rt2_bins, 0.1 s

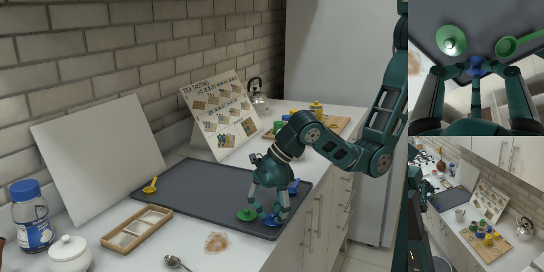R 511 29 32, 0 0 -100, -92 38 0, 27, tips 0 -22 153, 19 11 152, -19 11 153. Base. Camera 899 746 539, -27 -90 -34, -95 30 -5

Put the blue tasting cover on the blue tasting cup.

0 128 128 128 128 128 128 224 128 130 128 126 127 128 130 127 128 128 128 128
